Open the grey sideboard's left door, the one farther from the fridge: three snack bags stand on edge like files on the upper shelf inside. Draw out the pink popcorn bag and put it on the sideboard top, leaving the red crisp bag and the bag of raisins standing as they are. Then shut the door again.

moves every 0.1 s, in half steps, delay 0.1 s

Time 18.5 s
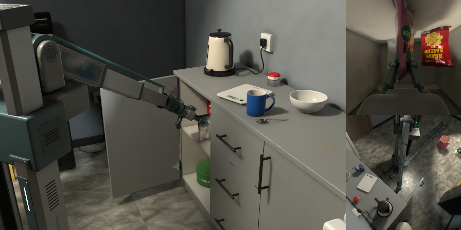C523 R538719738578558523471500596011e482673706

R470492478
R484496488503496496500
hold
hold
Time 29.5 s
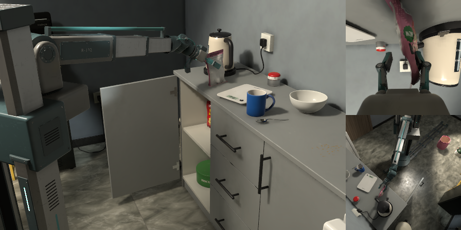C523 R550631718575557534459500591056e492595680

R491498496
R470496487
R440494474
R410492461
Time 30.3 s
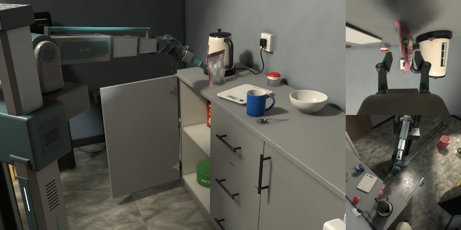C523 R531630710575557534459500591056e476594672

R361504483500510504500
R359510500498514505500
R358516516499518507500
R361520529498522508500
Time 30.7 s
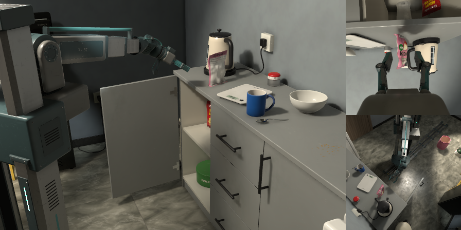C523 R509630707576558529465499594056e456593669

R362522535499522510500
R361524538499522510500
R358522537499522510500
R358522537499522510500
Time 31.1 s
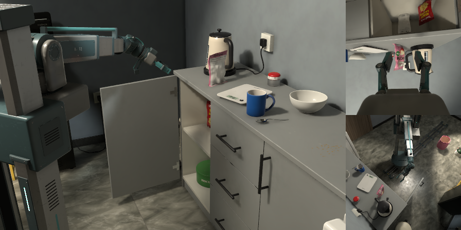C523 R487634713576562520476498597056e437594677

R359522539499524510497
R361524538499524510500
R359524539499524510500
R359524539499522510500
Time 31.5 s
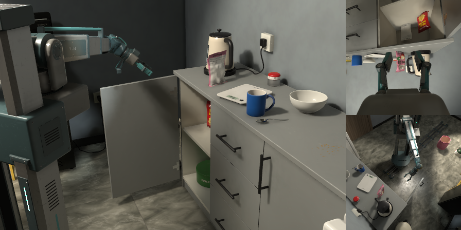C523 R465637719574566510489498599054e419595688

R359522539499522510500
R359522539497522511500
R359522539497522511500
R359522539499522510500
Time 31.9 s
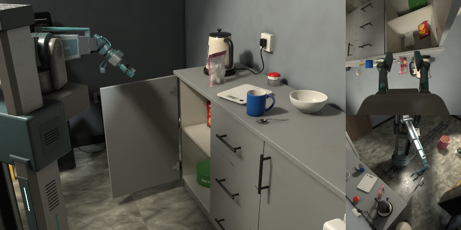C523 R442641725572570500501498600053e401596699

R360524540499522510500
R362524544499524510500
R364524552498524508497
R369524561498522505500
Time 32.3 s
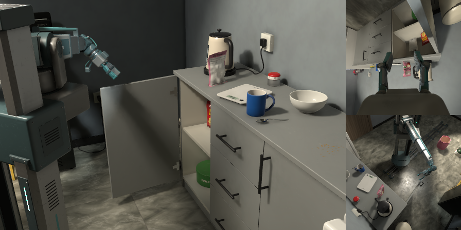C523 R420645731567573491514499599053e384598710

R374526569500522504500
R379528578499520503500
R391540583499522503497
R408560582500524500500
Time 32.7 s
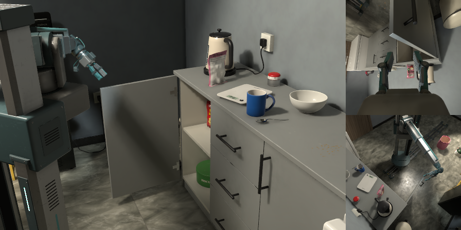C523 R400649742564575483525500597048e368601725

R440586570499528498500
R480610547498528496500
R518624524497528495497
R544630505497524495500
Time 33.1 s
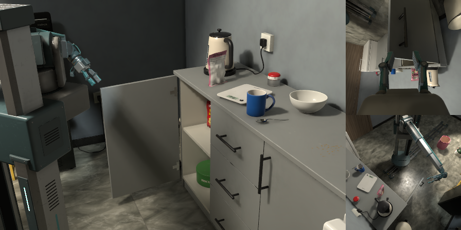C523 R392665753562573472541500591044e360617745

R557622491497520495500
R561610482498516496500
R558592477
R549570477499508498500
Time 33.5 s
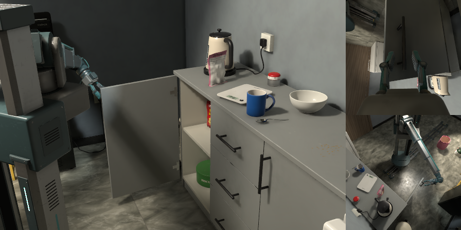C523 R400681752561571465550500587044e366631748

R535548481500504500497
R520526487500502500497
hold
hold
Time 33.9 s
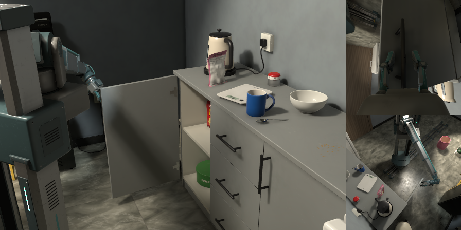C523 R405689749560571463552501586041e372640746

hold
hold
R501500502
hold
hold
R500500500
R500500500500500500460
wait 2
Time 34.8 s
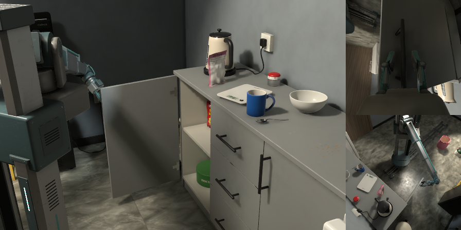C523 R405689749560571464551501586041e373640746

hold
hold
hold
hold
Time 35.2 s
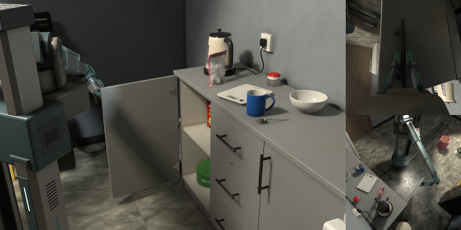C523 R405689749560571463552501586011e373640746

hold
R499500498
R505500488500496500500
R511500474500492500500
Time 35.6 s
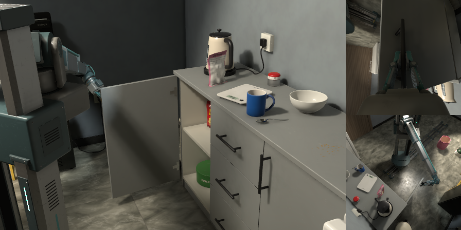C523 R405689749560571463552501586011e373640746

R521500452500486500500
R530500431500482500500
R544500410500476500500
R557500396500472500500
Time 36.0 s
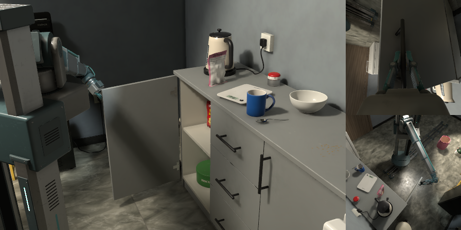C523 R408689743562571467546501589011e374640738

R570500386500468500500
R578500384500468500500
R584500387500468500500
R589500392500468500500
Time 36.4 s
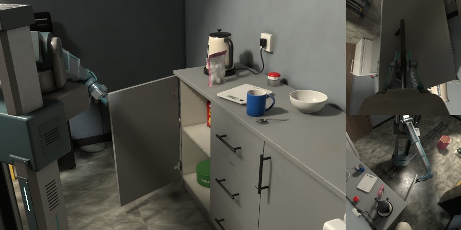C523 R418689726567571479529501596011e380639715

R594500398500470500500
R602500403499470498500
R607500409499470498500
R610500414499468498500
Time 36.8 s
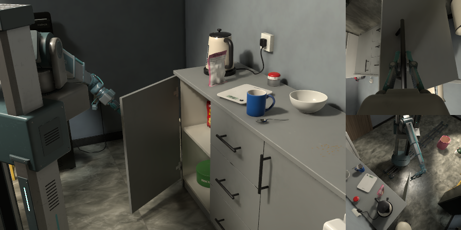C523 R432689709570571493510500599011e392637691

R614500421499468498500
R618500428500468500500
R622500435500468500500
R626500439500468500500
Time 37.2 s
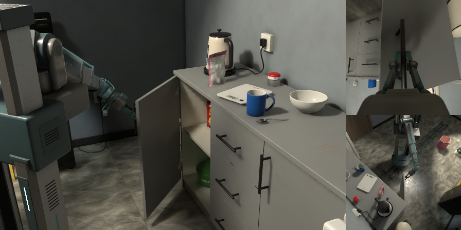C523 R453689695570571508488500599011e411636667

R629500447499468498500
R632500454499468498500
R635500462499470498500
R636500469499470498500
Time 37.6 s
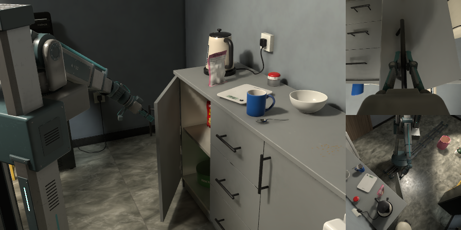C523 R470689687567571521471500596011e425636656

R638502477498470501500
R641502482499468498500
R641502491499468498500
R643502499499468498500
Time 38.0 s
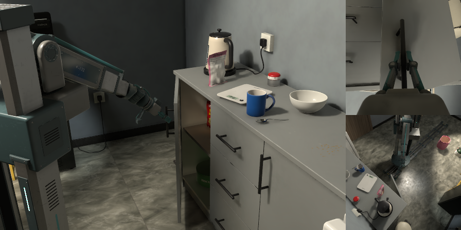C523 R492689683562571533453499588011e445636646

R640502505499470498500
R634502511499472498500
R615502514499476498500
R595502514497482499500
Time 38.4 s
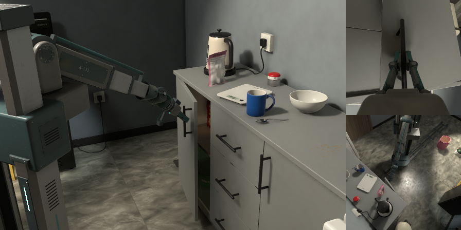C523 R513689683555571545437500578011e467636642

R569502512498488501500
R548502508498492501500
R532502505499494503500
R523502504497496504500
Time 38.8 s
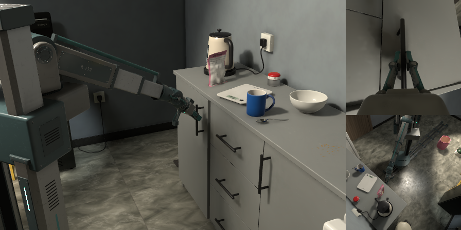C523 R527689685551570550430501571011e482637642

R513502502497498504500
hold
hold
hold
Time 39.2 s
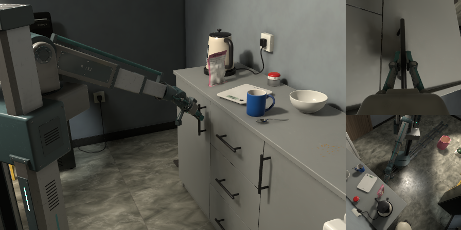C523 R529689686549571551428500570011e485637642

hold
R500500500500500500500
hold
R502500499
hold
R502500499500500500531
hold
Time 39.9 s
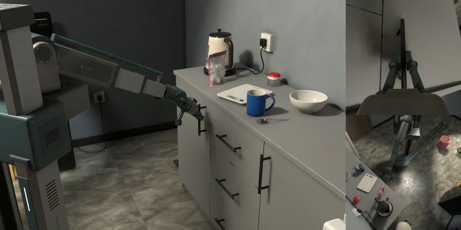C523 R529689686549571551428500570011e485637642

hold
hold
hold
hold
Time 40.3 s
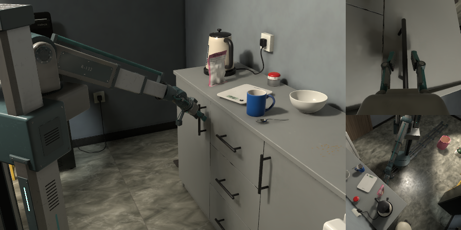C523 R530689686550571551428500570043e485637642

R496500497500500500504
R486496483
R470490462498500501519
R449482441
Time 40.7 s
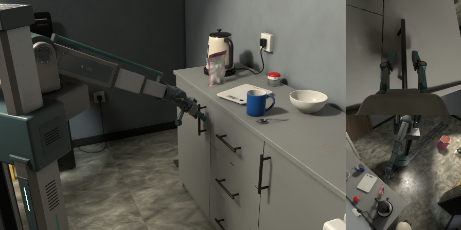C523 R528689685549571551428500570045e483637640

R434474429498500501536
R425466422500500500500
R427462426500500500525
R439466435
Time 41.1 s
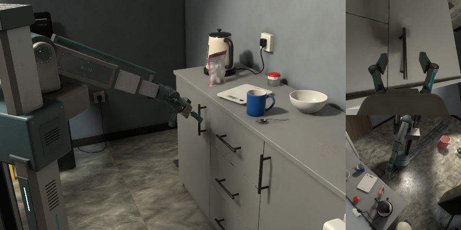C523 R518685674549571550428501570090e472631629

R456474453
R474486473
hold
R495498496
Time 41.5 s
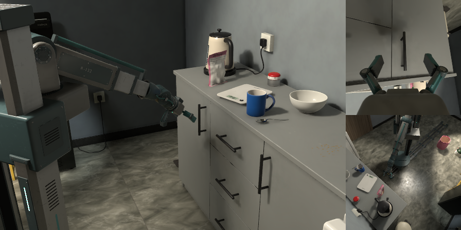C523 R512681667549571550428501569096e467628624

hold
hold
hold
hold
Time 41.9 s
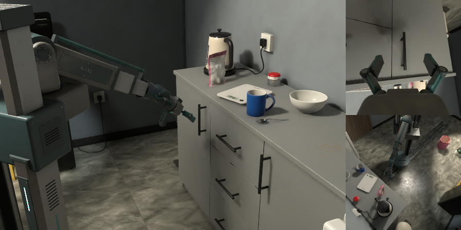C523 R511680666549571550428501570096e466628623

hold
hold
hold
hold
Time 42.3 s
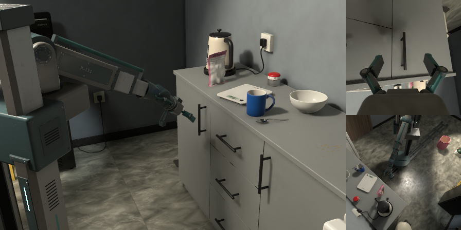C523 R511680666549571550428501570096e466628623

done
